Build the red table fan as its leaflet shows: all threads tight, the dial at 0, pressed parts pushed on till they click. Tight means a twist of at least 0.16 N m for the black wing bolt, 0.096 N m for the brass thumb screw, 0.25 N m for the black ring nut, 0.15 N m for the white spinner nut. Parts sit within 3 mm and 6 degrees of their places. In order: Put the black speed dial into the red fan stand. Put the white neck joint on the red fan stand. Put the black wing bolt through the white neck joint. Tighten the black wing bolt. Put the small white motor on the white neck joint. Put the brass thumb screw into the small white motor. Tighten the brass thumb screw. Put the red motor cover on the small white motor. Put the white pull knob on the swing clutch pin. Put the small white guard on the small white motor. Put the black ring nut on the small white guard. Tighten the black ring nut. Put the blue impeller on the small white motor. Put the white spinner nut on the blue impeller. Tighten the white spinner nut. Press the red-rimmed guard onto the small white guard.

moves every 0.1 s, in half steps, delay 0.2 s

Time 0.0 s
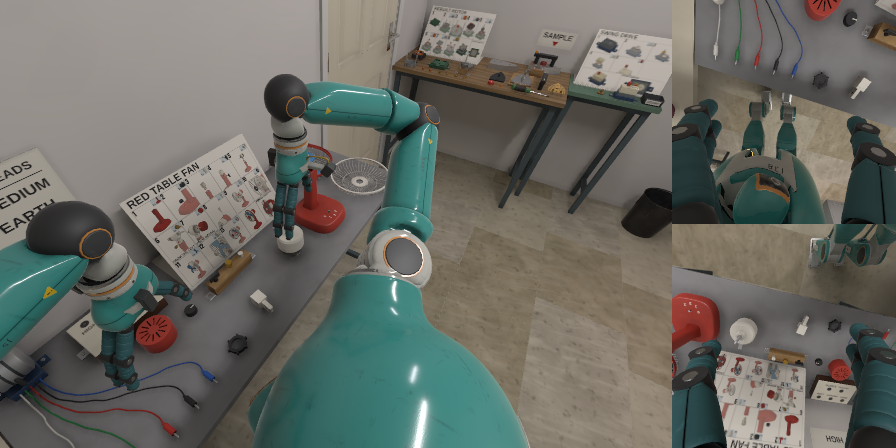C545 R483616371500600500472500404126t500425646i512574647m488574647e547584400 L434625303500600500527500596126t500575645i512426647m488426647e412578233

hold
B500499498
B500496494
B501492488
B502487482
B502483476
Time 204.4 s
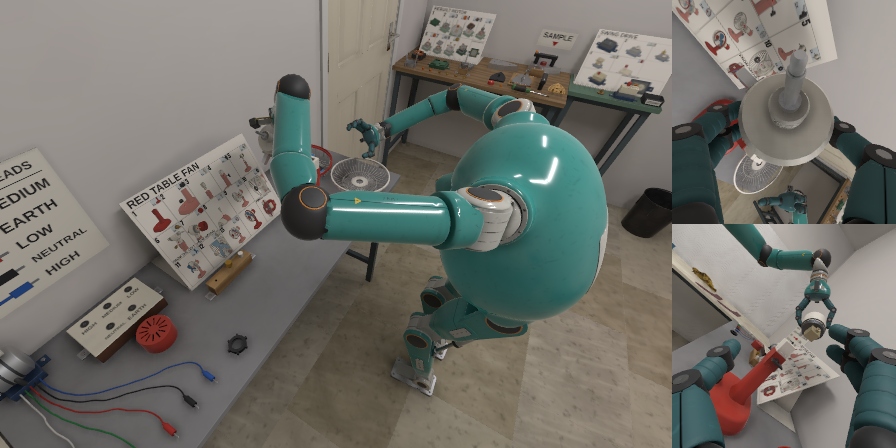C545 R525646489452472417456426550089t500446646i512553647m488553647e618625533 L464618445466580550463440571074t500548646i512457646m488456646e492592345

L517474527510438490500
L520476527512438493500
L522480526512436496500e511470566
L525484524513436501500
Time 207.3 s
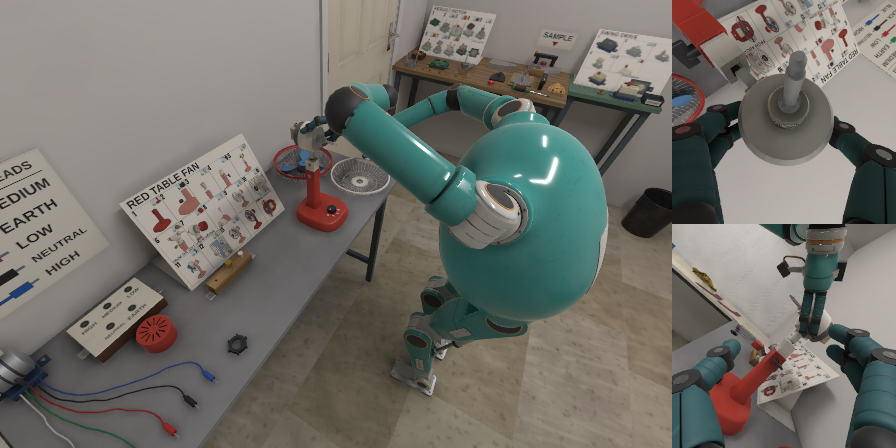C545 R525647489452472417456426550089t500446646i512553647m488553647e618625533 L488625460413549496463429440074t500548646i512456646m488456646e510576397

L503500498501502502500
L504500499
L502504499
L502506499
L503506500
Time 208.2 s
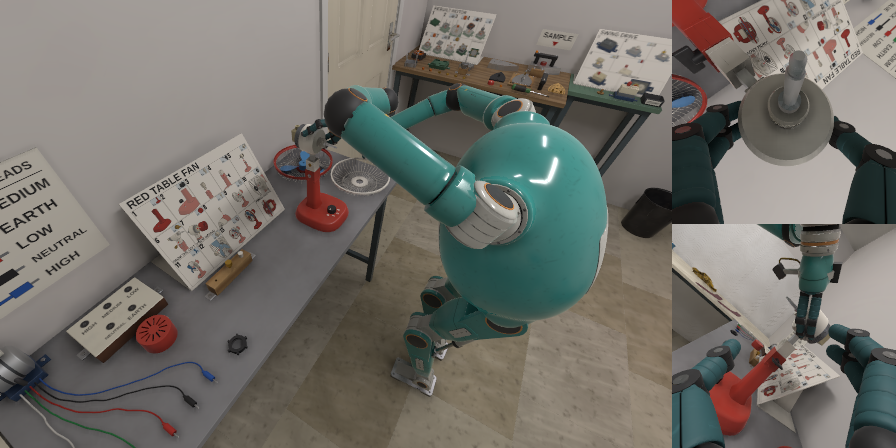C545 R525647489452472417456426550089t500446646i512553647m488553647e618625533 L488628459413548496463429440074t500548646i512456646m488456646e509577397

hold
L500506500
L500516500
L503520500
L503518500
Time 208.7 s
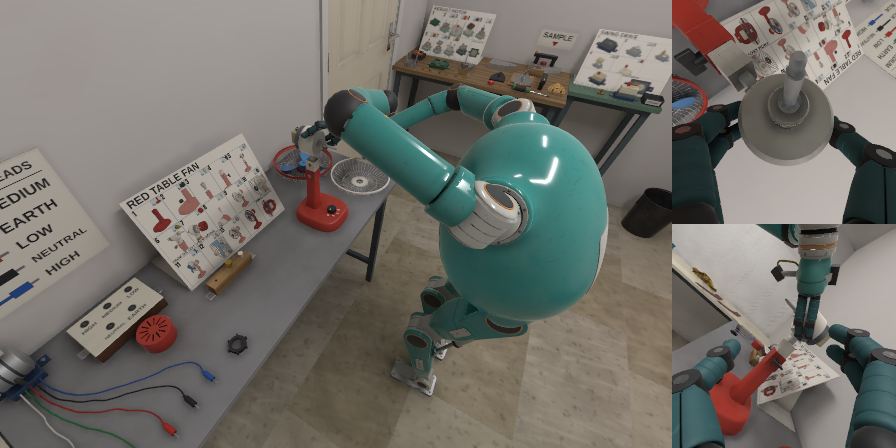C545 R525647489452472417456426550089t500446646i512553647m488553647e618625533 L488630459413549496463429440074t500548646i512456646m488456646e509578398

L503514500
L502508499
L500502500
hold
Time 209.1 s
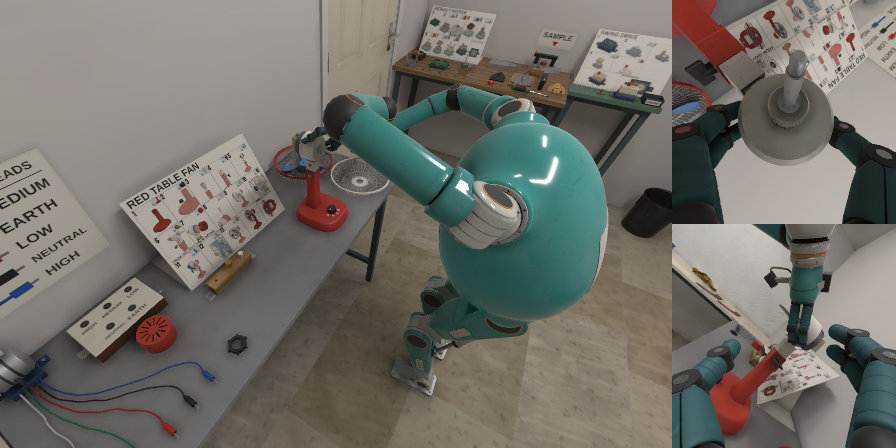C545 R525647489452472417456426550089t500446646i512553647m488553647e618625533 L488634459413548496463429439074t500548646i512456646m488456646e509580398

hold
L500502500t500477497i500519498m500519498
Lt500492500i500507500m500507500
Lt500501500i500499500m500499500
Lt500502500i500498500m500498500
Lt500502500i500497500m500497500
Lt500503500i500496500m500496500
Lt500511500i500487500m500487500
hold
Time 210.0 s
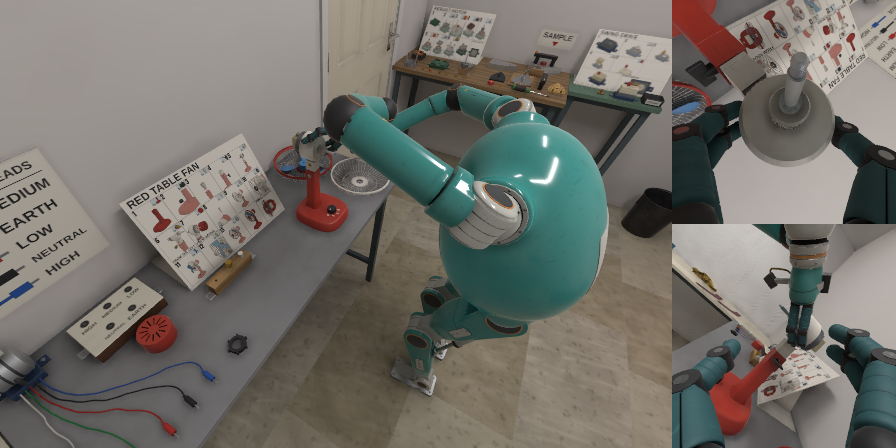C545 R525647488452472417456426550089t500446646i512553647m488553647e618625533 L488634459413548496463429440083t500552645i512452647m488452647e509580399

Lt500506500
hold
hold
L500500500i500499500
hold
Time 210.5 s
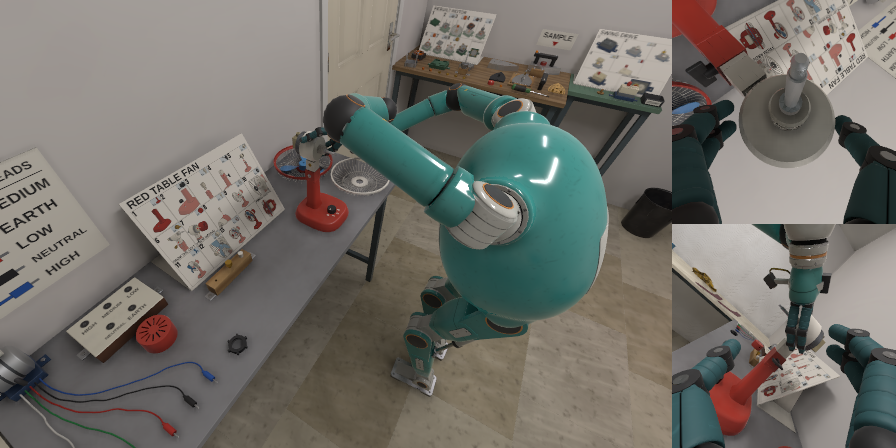C545 R525647489452472417456426550089t500446646i512553647m488553647e618625533 L488634459413548496463429440102t500560646i512441647m488441647e508580399

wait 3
L531482502
L561464502e529464519
L568454497503502500500e541432512
Re500498500 L558450485502504499500e542420496
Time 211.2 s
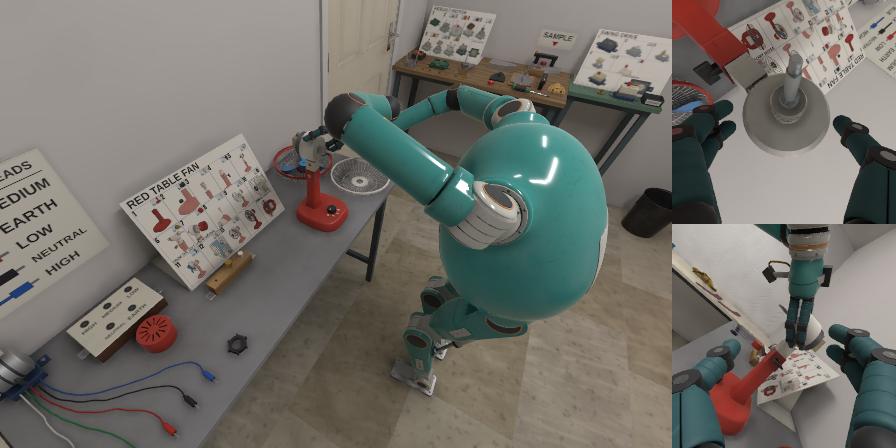C545 R525647489452472417456426550089t500446646i512553647m488553647e618625533 L495630460413548497463429440102t500560646i512441647m488441647e511577400

L542442462502508499500e531410465
L521438440502510496500e509422434
L497436418506506491500e483440399
L475444402507500485500t500495500i500504500m500504500e465460372
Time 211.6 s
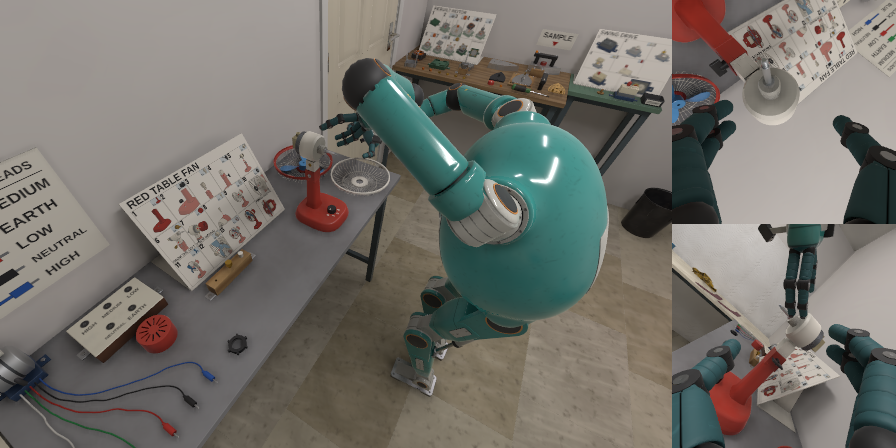C545 R525646489452472417456426550089t500446646i512553647m488553647e618625533 L504618452413549503459431440102t500560646i512441647m488441647e517559393

L455458394510492480500t500488500i500512500m500512500e459484359
L439476391513482473500i500512500m500512500e461502352
L426498393517472465500t500492500i500512500m500512500e467522360
L420514398519464461500t500495500i500512500m500512500e475536375
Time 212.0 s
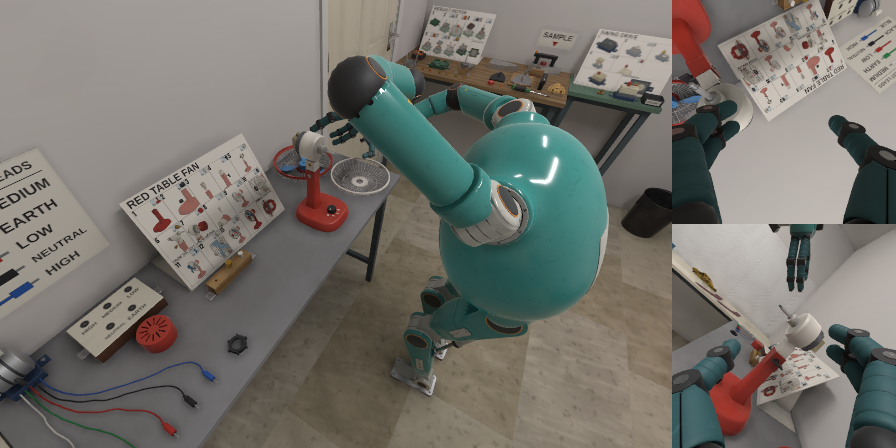C545 R525646489452472417456426550089t500446646i512553647m488553647e618625533 L493609426423564502453445431081t500550646i512452647m488452647e509554363

L414534407520458460500t500496500i500512500m500512500e479548394
L408548416521454457500t500495500i500512500m500512500e483552413
L407560424522452459500t500492500i500512500m500512500e487550432
L407570432522450462500t500491500i500505500m500505500e487550452
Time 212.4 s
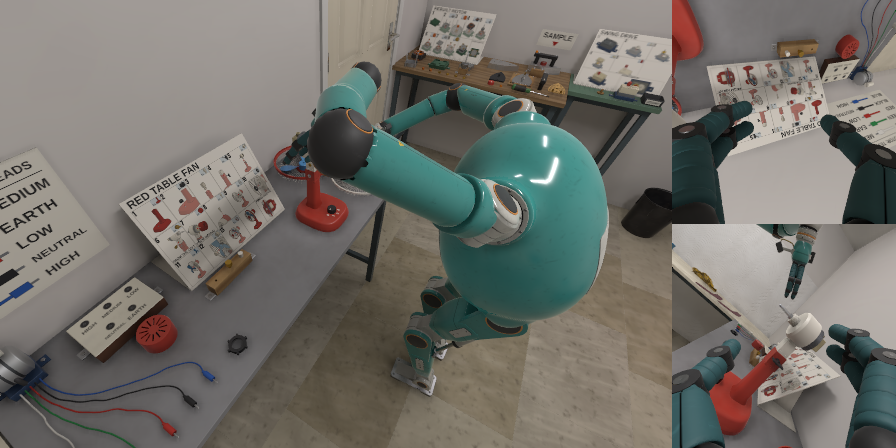C545 R525647488452472417456426550089t500446646i512553647m488553647e618625533 L477616408445583493463468413065t500545646i512464647m488464647e504564338

L408580439520450463500t500489500i500505500m500505500e485546473
L408584446518452467500t500488500i500504500m500503500
L410588452517452473500t500494499i500507499m500507499
L412594458514454475500t500497500i500502500m500502500
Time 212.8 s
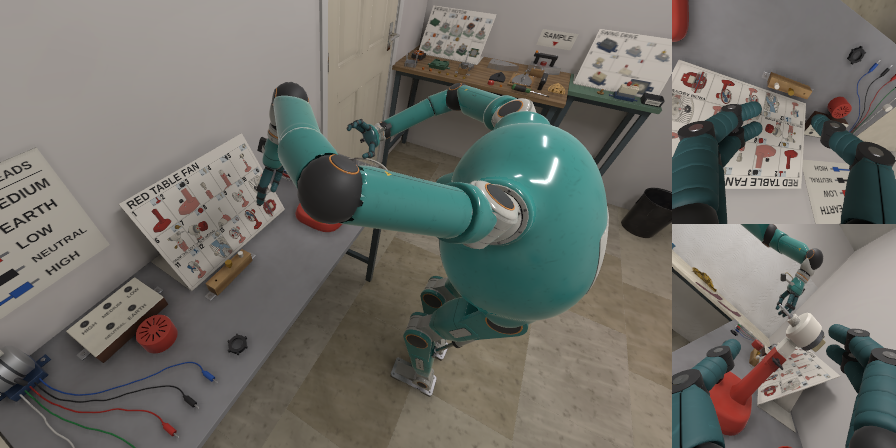C545 R525646489452472417456426550089t500446646i512553647m488553647e618625533 L455636394478597492497491400043t500532646i512472647m488472647e501574331

L418592466512456479500t500494499i500505499m500505499
L427588472511458485500t500485496i500510497m500509497
L437578479507464490500t500499500i500499500m500499500
L448566486505470494500m500496501
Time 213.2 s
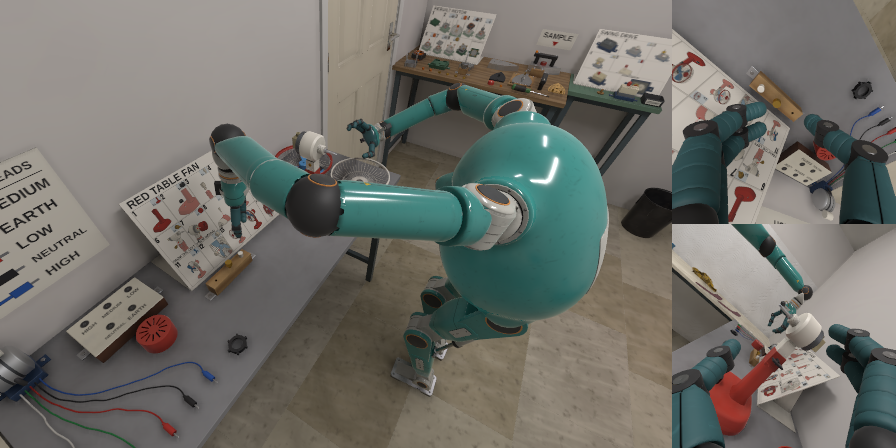C545 R525647489452472417456426550089t500446646i512553647m488553647e618625533 L438656387496600496530498405026t500522644i512479645m488479645e495586337

L460554492505476496500t500507502
L469544495503480498500
L479530495502486499500
L489516498502492499500
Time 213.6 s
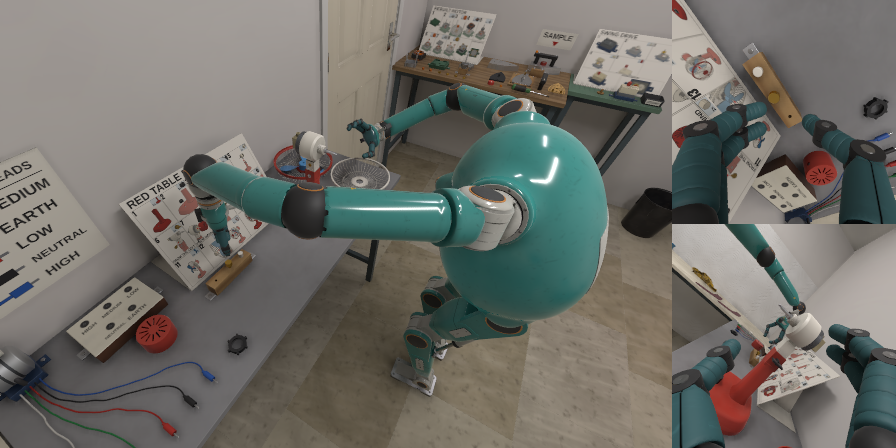C545 R525646489452472417456426550089t500446646i512553647m488553647e618625533 L429667385500600499546499411037t500528645i512474646m488474646e492596346

L494506499
hold
L500500500
hold
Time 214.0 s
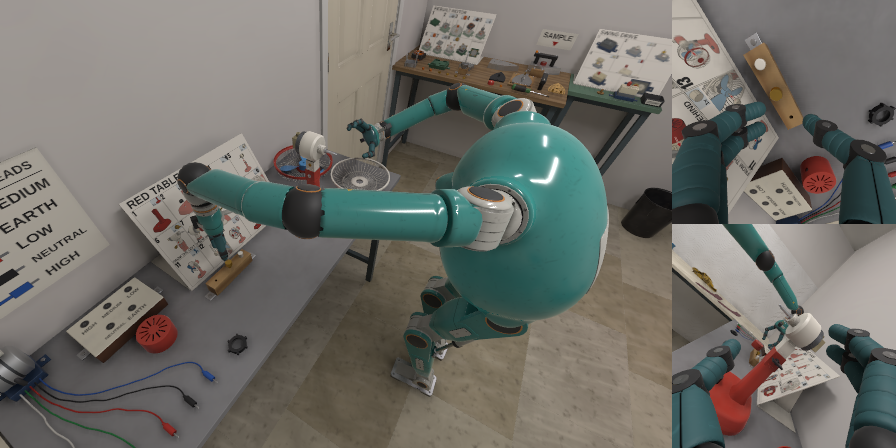C545 R525646489452472417456426550089t500446646i512553647m488553647e618625533 L428668385501600499548499412037t500528645i512474646m488474646e491598348

L501504502t500497500i500502500m500503500
L500528510t500495499i500503499
L500554517t500498500i500502500m500502500
L501562514t500494498i500504499m500504499
L499556506t500500501i500500501m500500501
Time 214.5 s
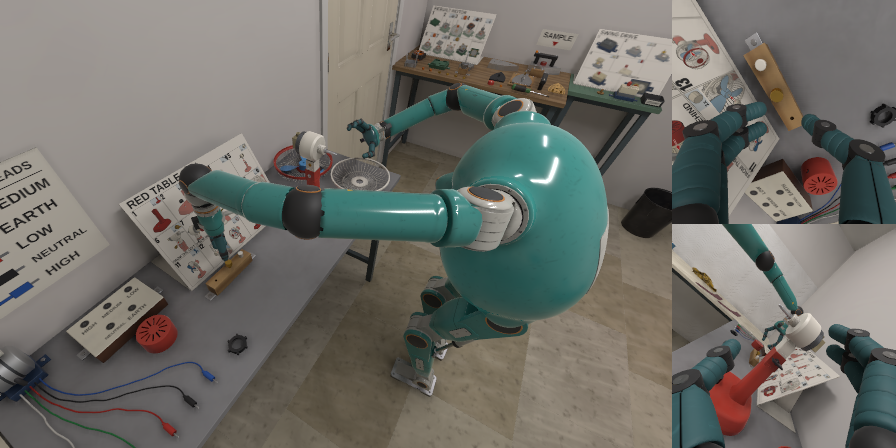C545 R525646488452472417456426550089t500446646i512553647m488553647e618625533 L428673386501600499548499412032t500525645i512476646m488476646e491601350

L500542503501500502500t500501501
L500528500m500499501
L500516500
L500512500
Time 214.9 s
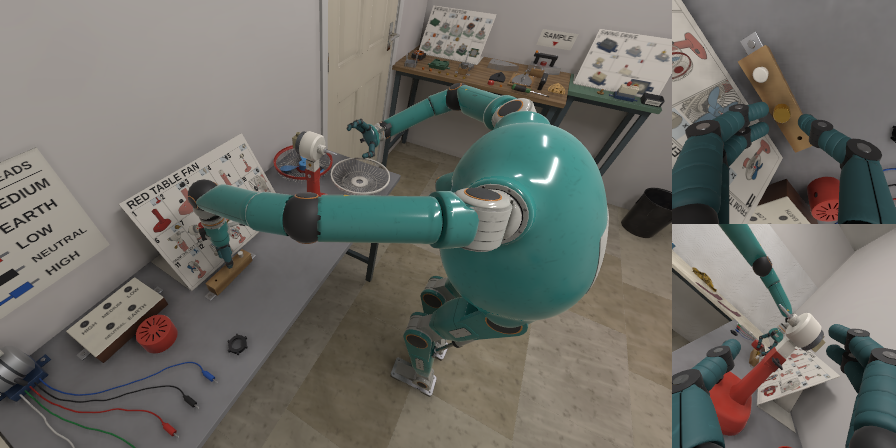C545 R525646488452472417456426550089t500446646i512553647m488553647e618625533 L428684388500600500548500412031t500524645i512476647m488476647e490607352

hold
L500502500
Lt500495500i500505500m500505500
Lm500506500
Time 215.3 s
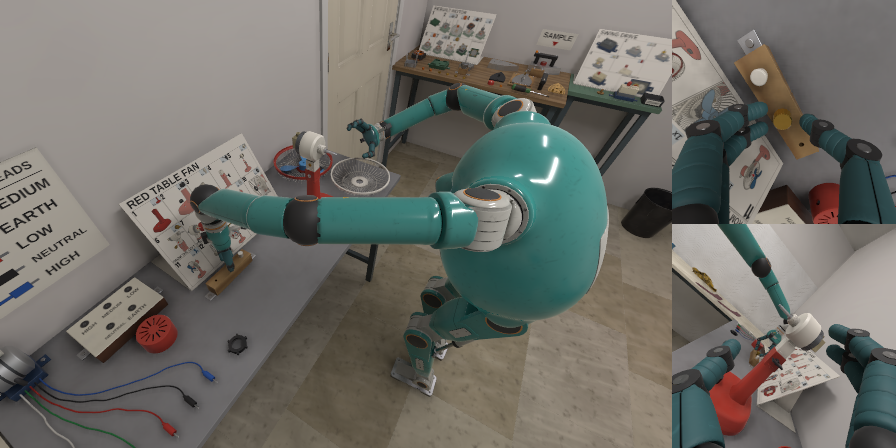C545 R525646489452472417456426550089t500446646i512553647m488553647e618625533 L428686388500600500548500412032t500525646i512476647m488476647e490608352

Lt500494500i500505500m500506500
Lt500494500i500505500m500506500
Lt500495500i500505500m500506500
Lt500495500i500505500m500506500
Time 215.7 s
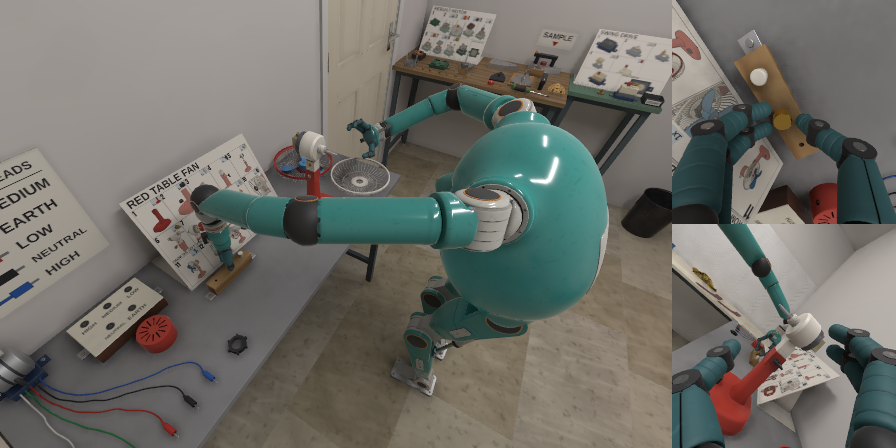C545 R525646489452472417456426550089t500446646i512553647m488553647e618625533 L428686388500600500548500412020t500518646i512481647m488482647e490608352

Lt500494500i500506500m500507500
Lt500499500i500506500m500502499
Li500506500
Lt500493497i500504498m500507497
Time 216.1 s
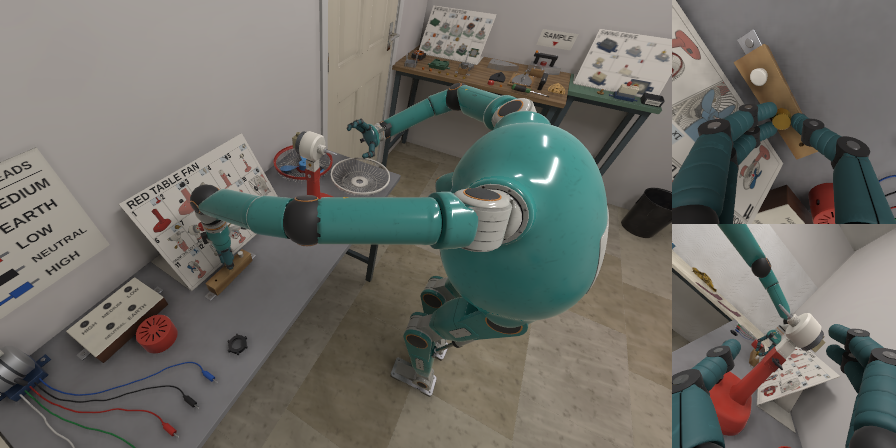C545 R525646489452472417456426550089t500446646i512553647m488553647e618625533 L428686388500600500548500412012t500515647i512486647m488486648e491607352

Lt500484493i500508496m500512495
Lt500481492i500510495m500514495
L500498500
L500486500t500484493m500514495
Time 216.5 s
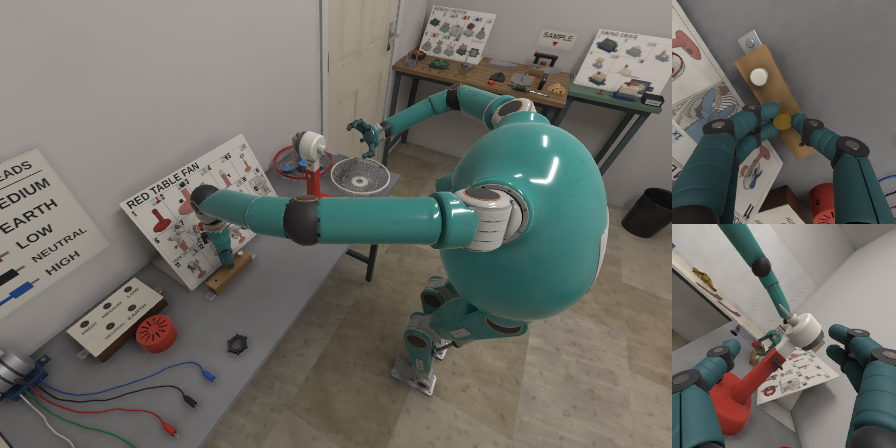C545 R525647489452472417456426550089t500446646i512553647m488553647e618625533 L428686388500600500548500412010t500514646i512488647m488487647e490608352

L500470500i500511495
L500456500
L500452500
L500466500
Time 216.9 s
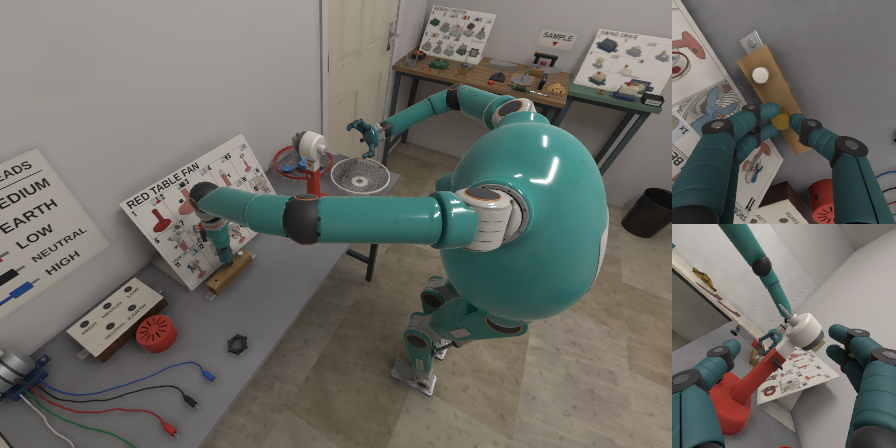C545 R525646489452472417456426550089t500446646i512553647m488553647e618625533 L428681388500600500548500412009t500513645i512488647m488487647e491604351

hold
hold
hold
R504490536499500476500t500508500i500496500m500497500 L527466530526496488500
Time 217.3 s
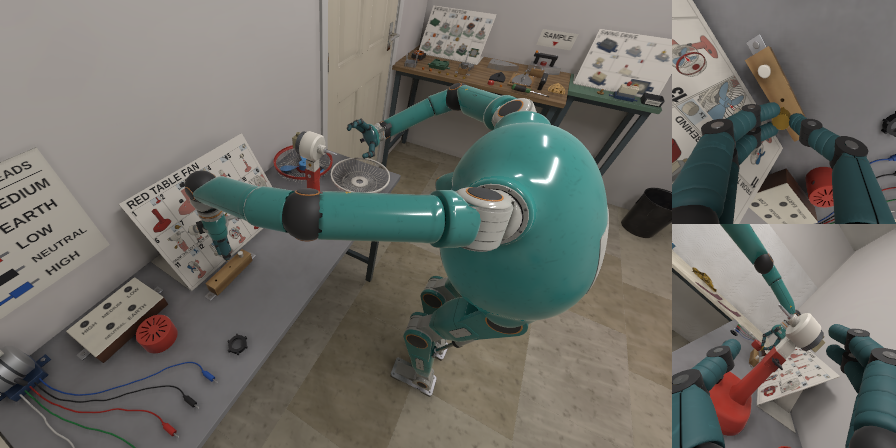C545 R525647489452472417456426550089t500446646i512553647m488553647e618625533 L428676388500600500548500412009t500513645i512488646m488487647e491602350

R507484567500498450500t500515500i500488500m500489500 L554432560552490476500e509472444
R495492558501498440500 L564422567560488471500t500483492i500512495m500515494
R476514528500500436500t500507500i500488500m500489500 L567434570561488465500t500481491i500513494m500517493
R452536493500500436500t500502500i500495500m500495500 L565446571558486460500t500479490i500515493m500519492
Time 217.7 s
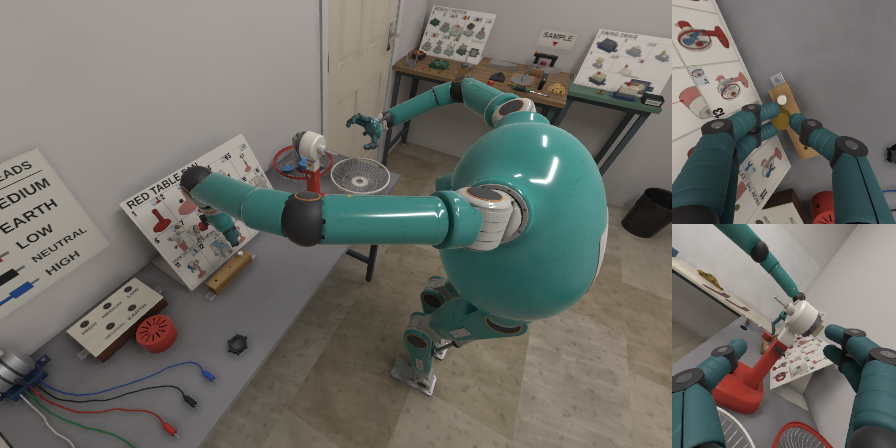C545 R525645499446488417435443550069t500458646i512544647m488545647e621616535 L438664399513595529554518418009t500513645i512488646m488487647e492598341

R437550462499500438500t500502500i500496500m500495500 L566452573555486457500t500479489i500516493
R429560441500500446500t500498500i500496500m500494500e423490480 L569462573553488451500
R428562429501502454500t500505499i500491499m500490499e415498473 L567470575548490447500i500515493
R432560424501502464500t500504500i500498500m500498500e419508468 L567480575543490444500
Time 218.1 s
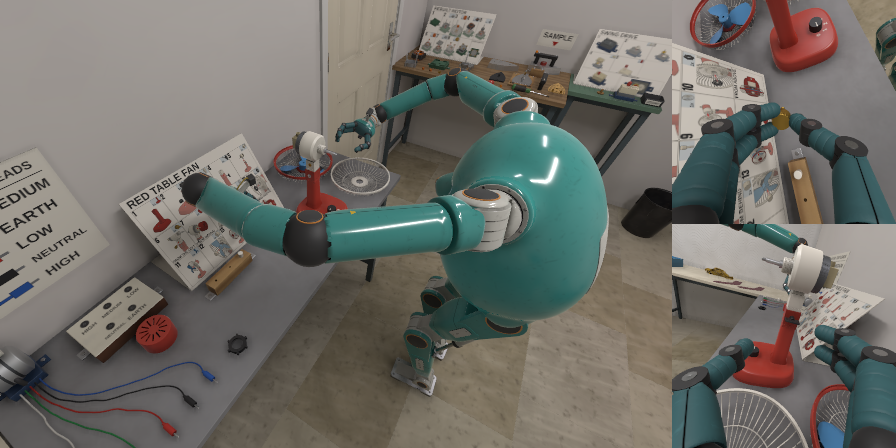C545 R512656492446512417417478550060t500460646i512538647m488538647e608612533 L454653415535567566570528434008t500513645i512488646m488487647e493603334

R439554428500500473500t500502500i500502500m500502500 L566486573540490443500
R452544441500500480500 L561496567536492444500
R464532454501502484500 L554502560530494446500
R477520469501502492500i500501500 L544506550521494455500
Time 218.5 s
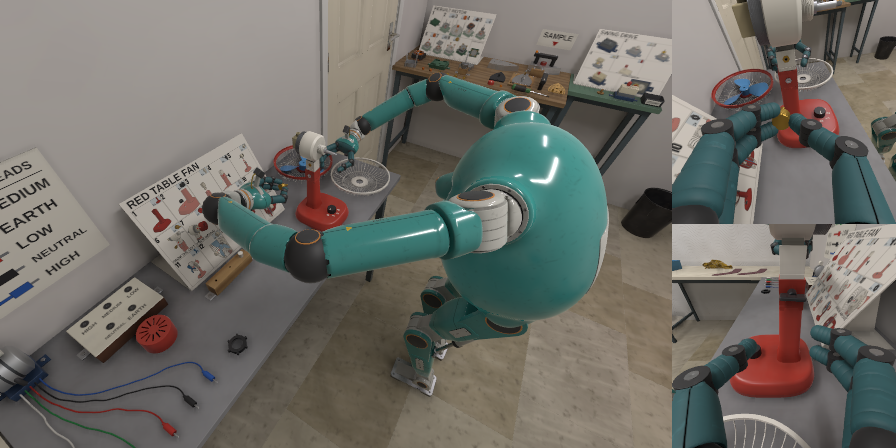C545 R499668477450523416414497550056t500463646i512536647m488536647e592615525 L468648431550526583583513446008t500513645i512488646m488487647e493616335

R488512484500500497500 L534510537514496465500t500482491i500513494m500517493
R495506494 L522508523509498478500t500485494i500511496m500515495
L511506512506498488500
L505502504m500515494
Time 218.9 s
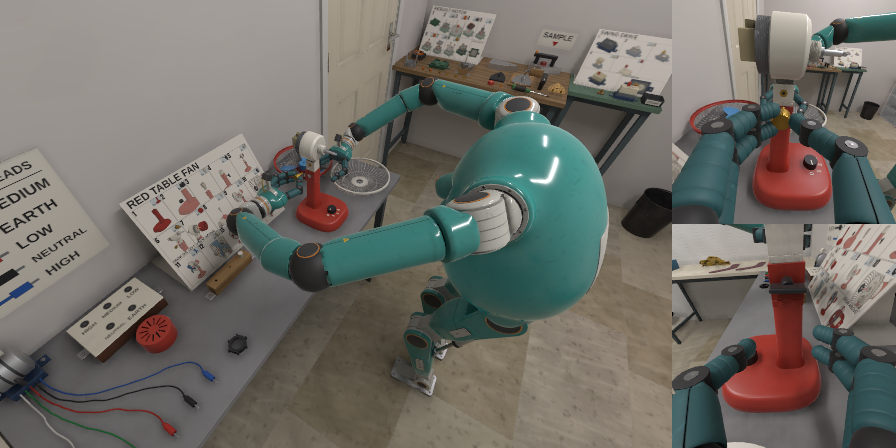C545 R496671473451526417414500551057t500462646i512537647m488537647e588616522 L476649440551502586586495449009t500513645i512488646m488487647e494625337

hold
hold
hold
R483506480 L503498508498498501500
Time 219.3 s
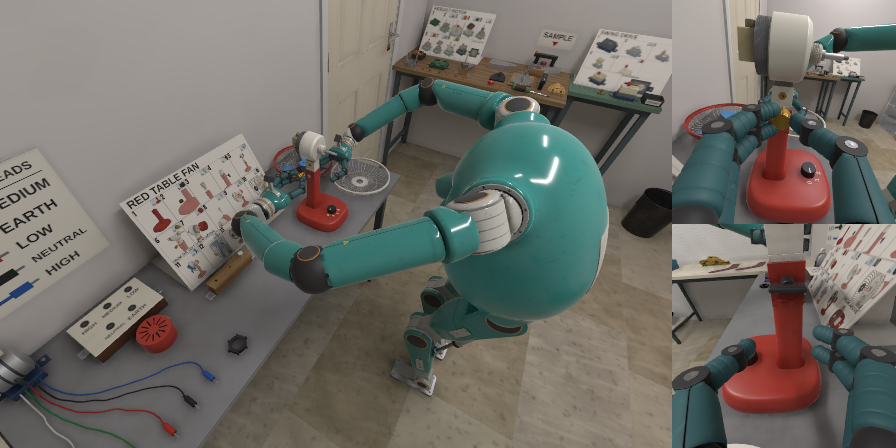C545 R496671472451526417414500551057t500462646i512537647m488537647e588616522 L477650440551500586586494449009t500514646i512488646m488487648e494626337

R467510462 L508496514497496502500
R468510459502502499500 L510494517497496502500
R474510467 L509494516496496501500
R480508473 L510494517494496502500
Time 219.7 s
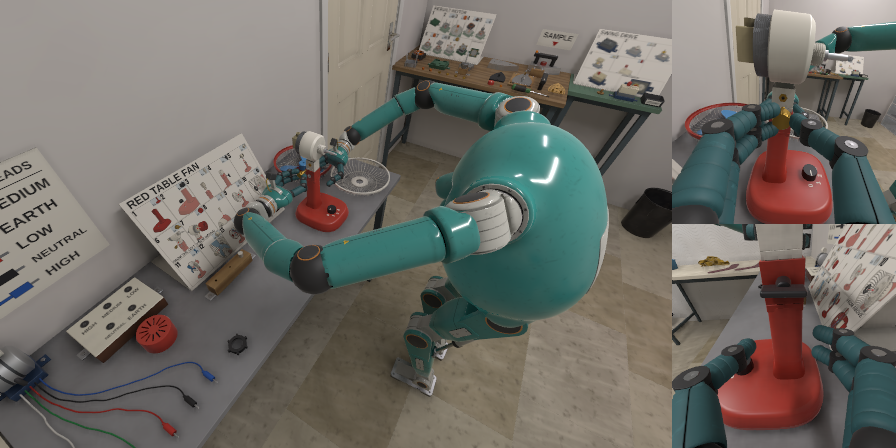C545 R490673466451526417414500551057t500462646i512537647m488537647e583618519 L478649443549502587587494451009t500514646i512488646m488487648e494625336

R486508478 L510494517497496502500
R493504488 L507496510
L501498502498498501500
hold
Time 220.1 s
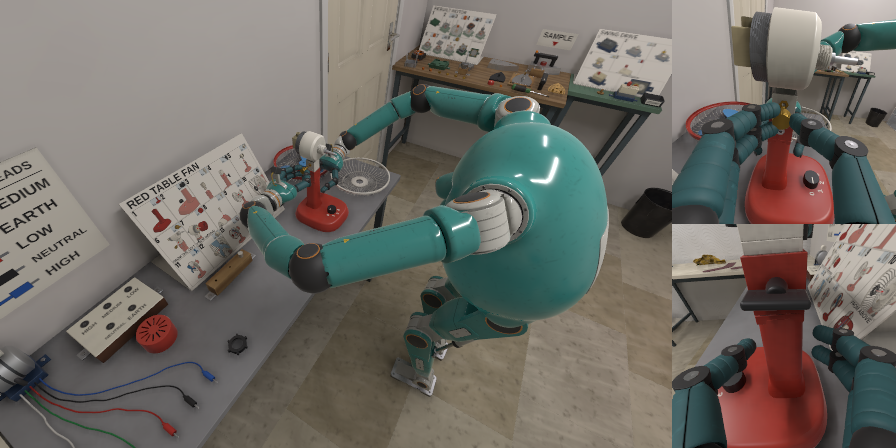C545 R487674461450526417414500551057t500462646i512537647m488537647e580620516 L480648446547505588588494453009t500514646i512488646m488487648e494624336

Rt500504500i500496500m500496500
Rt500512500i500488500m500488500
Rt500512500i500488500m500488500
Rt500512500i500488500m500488500
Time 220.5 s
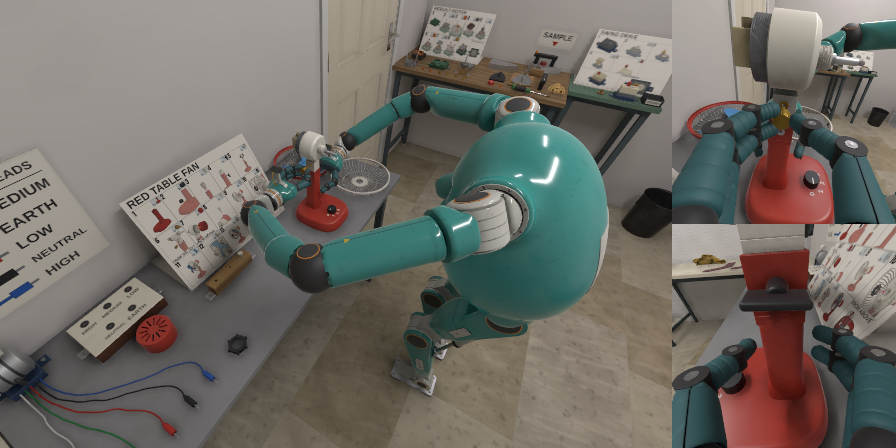C545 R487674462450527417414500552050t500466646i512533647m488533647e580620516 L480648446546506588589494454009t500514646i512488646m488487648e494623336

Rt500505499i500496499m500496499
Rt500512496i500493498m500492497
Rt500520492i500487495m500486495
Rt500521492i500486495m500484495
Rt500522492i500484495m500482495
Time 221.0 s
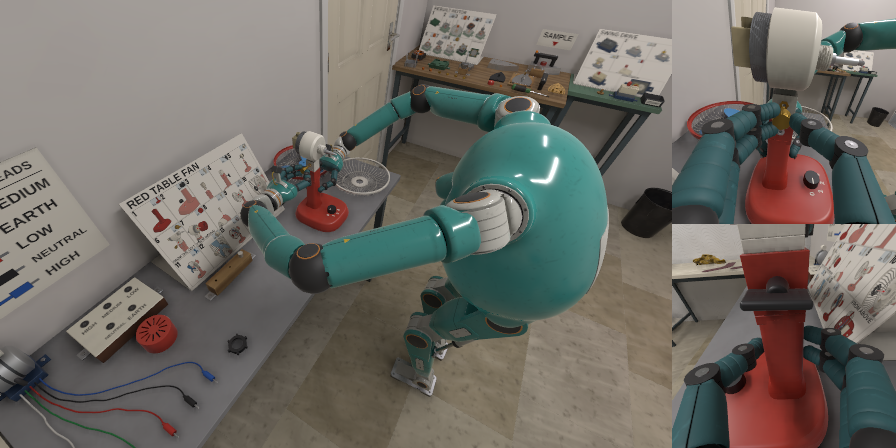C545 R487674461450527417414500551033t500474645i512525646m488526646e580620516 L480648446546506588589494454009t500514646i512488646m488487648e494623336

hold
hold
Rm500483495
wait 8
L504502505502502499500
L507502510503504498500
L505502511
L503500508
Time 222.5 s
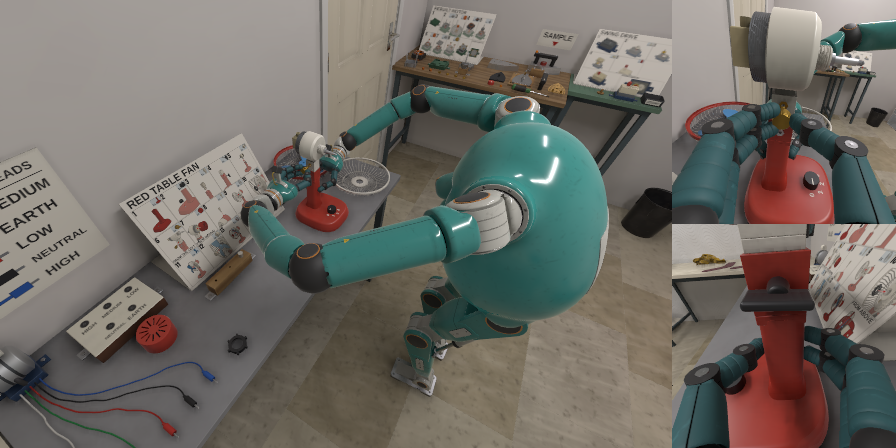C545 R487674461450527417414500552033t500475645i512525646m488525646e580620516 L481648447548504588588494453009t500514646i512488646m488487648e494624337

L503500508
L503500508
hold
hold
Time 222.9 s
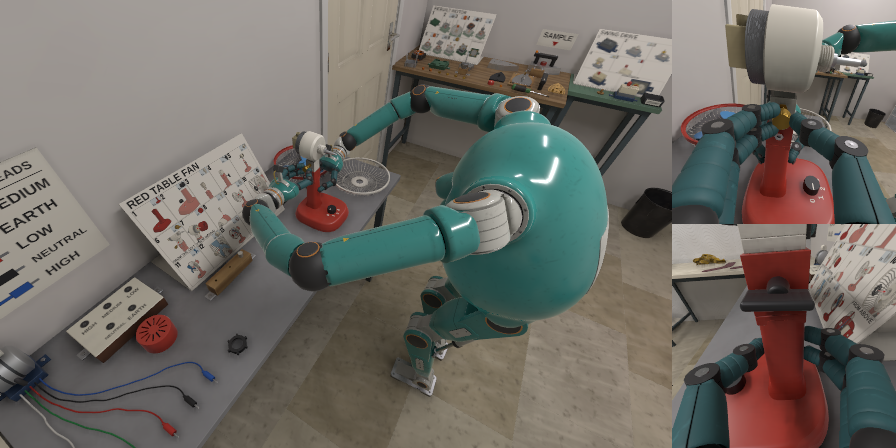C545 R487674461450527417414500552033t500475645i512525646m488525646e580620516 L481648448548504588588494452009t500514646i512488646m488487648e494625338

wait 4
L499502498
hold
Lt500483492i500511495m500515493
Lt500481491i500513494m500517492
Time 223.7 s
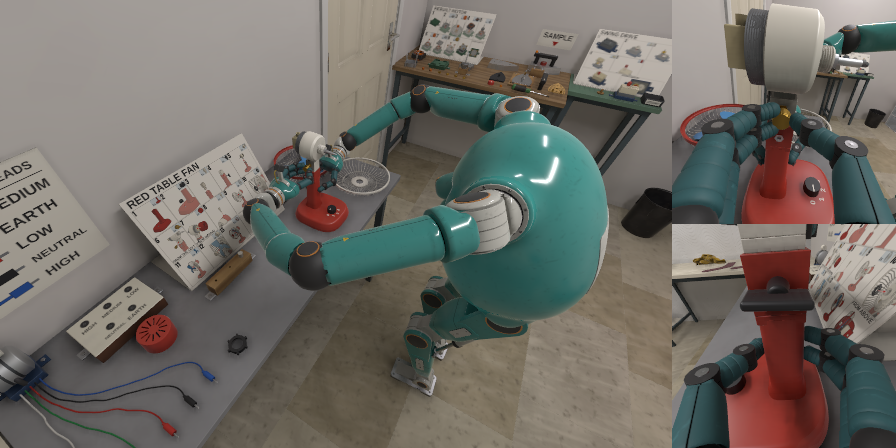C545 R487674461450527417414500552033t500475645i512525646m488525646e580620516 L482648448548504588588494452009t500514646i512488646m488487648e494625338

Lt500479490i500515494m500519492
L500502500t500478489i500515493m500519491
L501502502
L501502502498498501500t500479489
hold
L501502502500500500500
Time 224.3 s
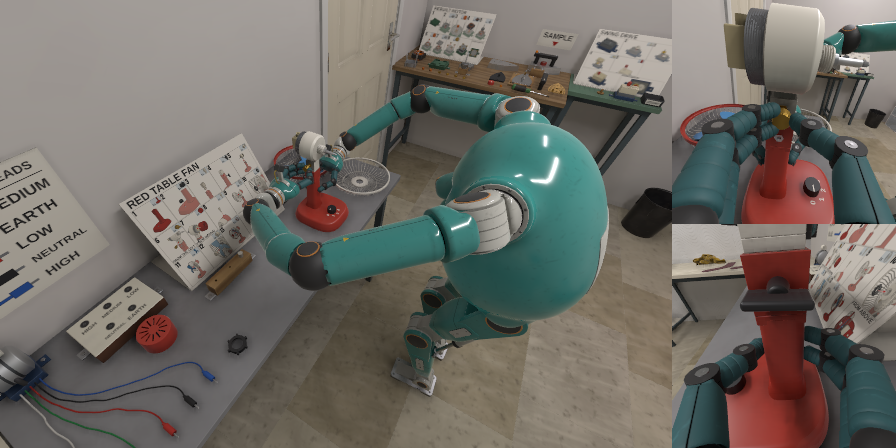C545 R487674461450527417414500552033t500475645i512525646m488525646e580620516 L482648449547504588588494453008t500513645i512488646m488488647e494624338

hold
hold
L500504500524500542500t500482492i500513495m500516493
L501506502547500584500t500484493i500511496m500515494
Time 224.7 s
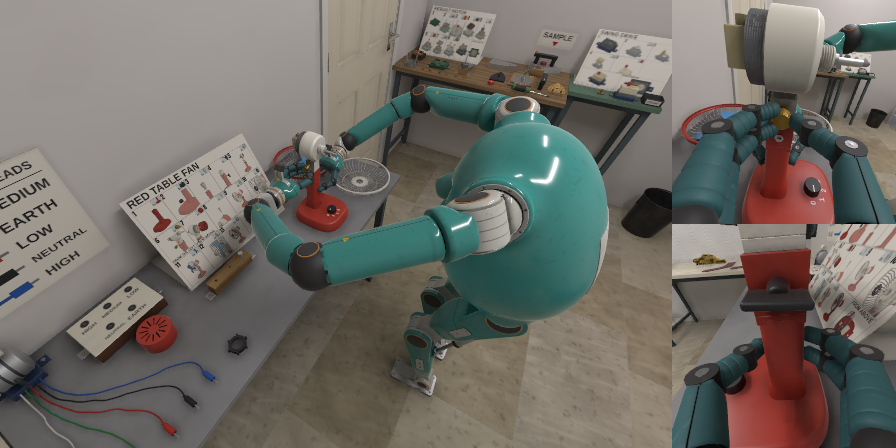C545 R487674461450527417414500552033t500475645i512525646m488525646e580620516 L482648449547504588588494453008t500513645i512488646m488488647e494624338

L501506502555500599500t500486494i500510496m500513495
L501506502556500600500t500487495i500509496m500512495
L500506503556500600500t500488495i500508496m500512495
L500506503558500599500t500489496i500508497m500511496
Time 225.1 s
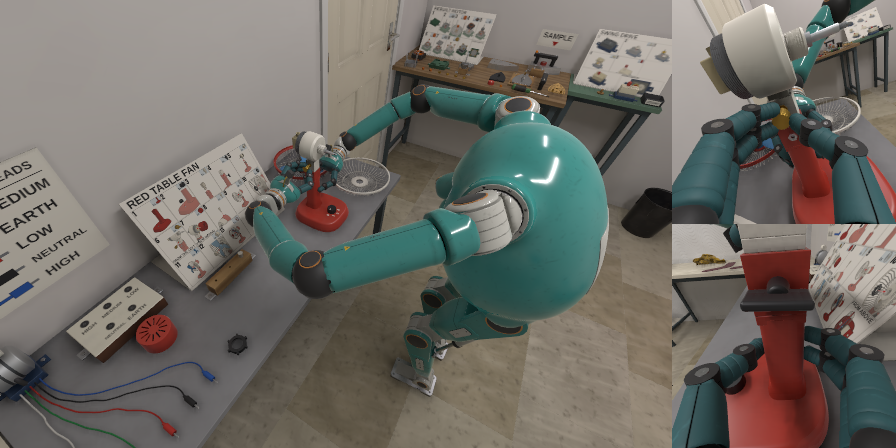C545 R487674461450527417414500552033t500475645i512525646m488525646e580620516 L482649449545500589566567466009t500513646i512487647m488487648e496633336

L500504503558500599500t500490496
L498504504556500600500
L498504504556500600500m500512495
L500504503556500600500
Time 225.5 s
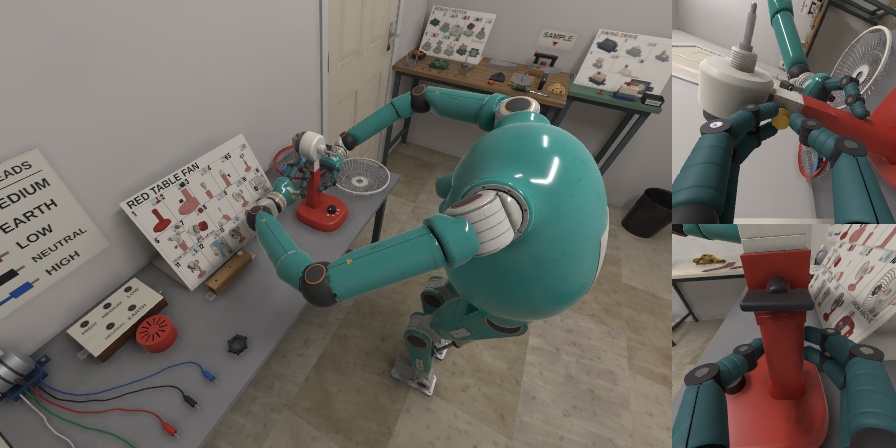C545 R487674461450527417414500552033t500475645i512525646m488525646e580620516 L481649449546496589510600500009t500513646i512487646m488487648e499642339

L500502503556500600500i500508497m500511496
L500502503556500600500
L500502503556500600500
L500502503555500599500
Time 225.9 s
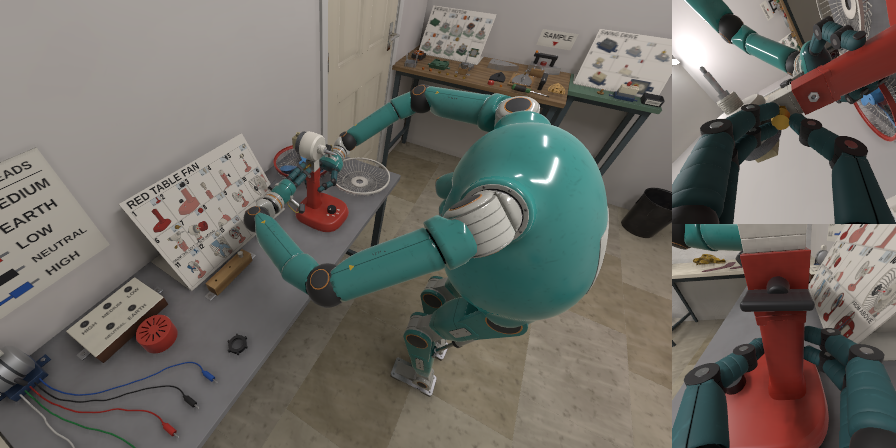C545 R487674461450527417414500552033t500475645i512525646m488525646e580620516 L481649449550493586435562543009t500513646i512487646m488487648e501648344

L501500504555500599500
L502500503556500600500
L501500502556500600500
L501500502556502600500
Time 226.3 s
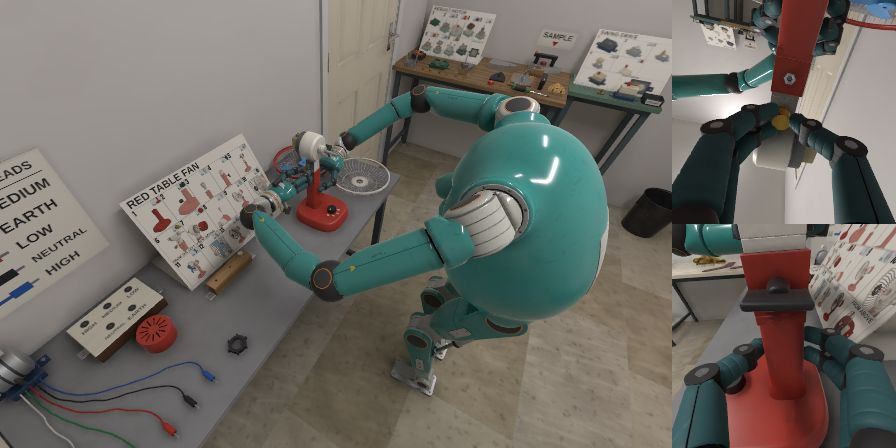C545 R487674461450527417414500552033t500475645i512525646m488525646e580620516 L480648449554495584416491553009t500513646i512487646m488487648e503651349

L504500502556502600500
L504502502556500600500
L504502502556500600500
L506502501556500600500
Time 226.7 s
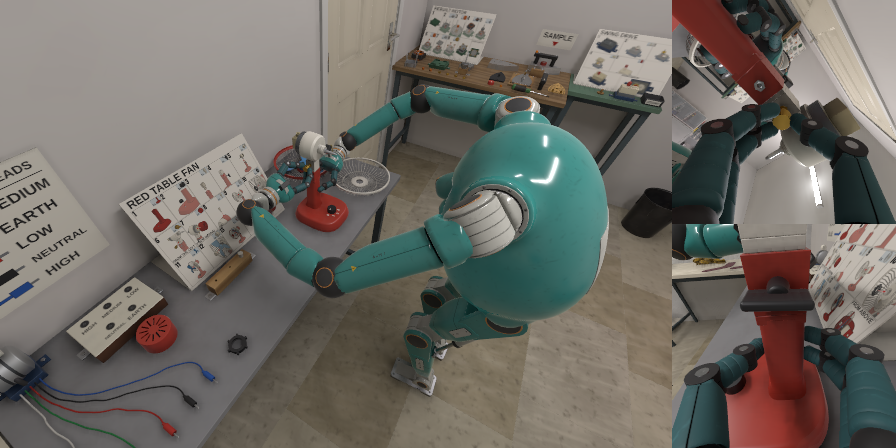C545 R487674461450527417414500552033t500475645i512525646m488525646e580620516 L481648449556500583452418532010t500514646i512488646m488488647e504653351

L506502501555500599500
L506504501555500599500
L506504501556500600500
L506504501553500593500
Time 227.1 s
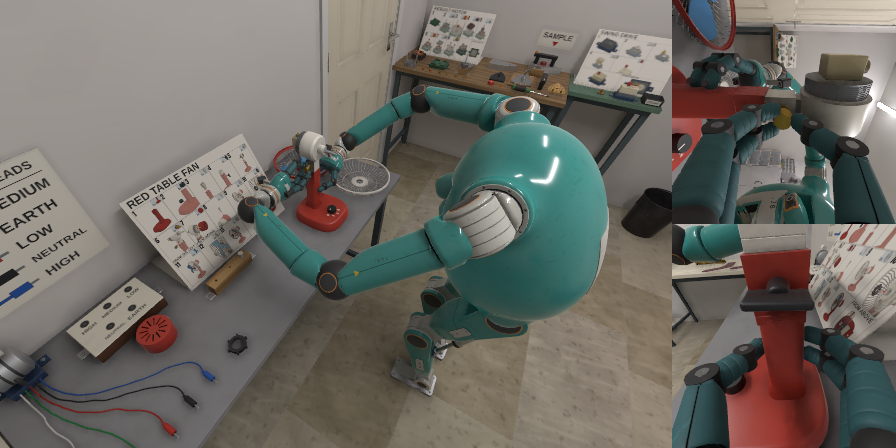C545 R487674461450527417414500552033t500475645i512525646m488525646e580620516 L481647449553504585523403491010t500515646i512488646m488488647e506657351

L504504502533502558500
L504504502511502522500
hold
hold
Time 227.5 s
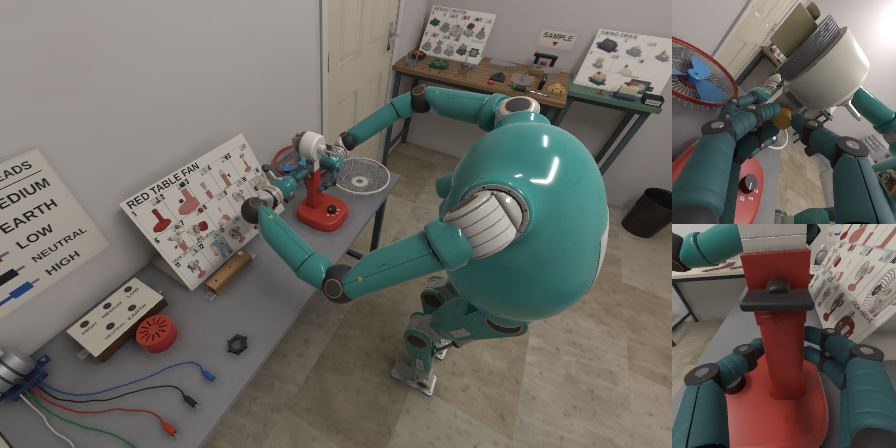C545 R487674461450527417414500552033t500475645i512525646m488525646e580620516 L481647449551505586568436464010t500515646i512488646m488488647e508659352

L502506503502500499500t500491496i500505498m500507497
L502506503505500496500t500497499i500502499m500502499
L504506505506500495500t500501500i500499500m500499500
L504506505502500489500t500502500i500498500m500498500
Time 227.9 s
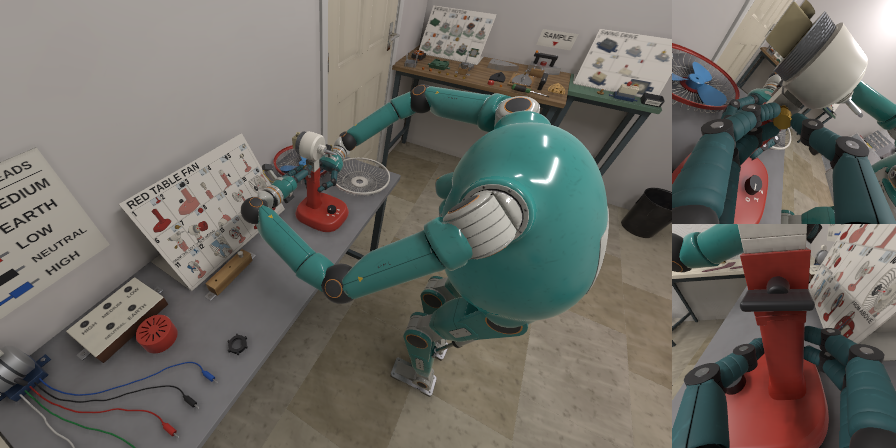C545 R487674461450527417414500552033t500475645i512525646m488525646e580620516 L481648449550504586568437463010t500515646i512488646m488488647e509660352

L504504505480500455500t500503500i500496500m500496500
L502500503455500419500t500503500i500495500m500495500
L498498501445500401500t500506499i500492500m500492500
L498498501444500400500i500494500
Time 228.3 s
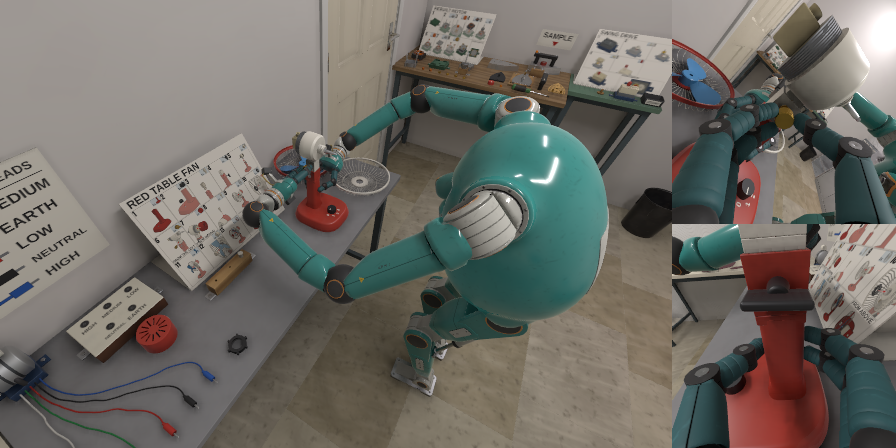C545 R487674461450527417414500552033t500475645i512525646m488525646e580620516 L482648449550500586550419470017t500519646i512485646m488486647e509660351

L498500501444500400500t500502499
L498500501444500400500
L498500501442500401500
L498500501442500401500t500499500
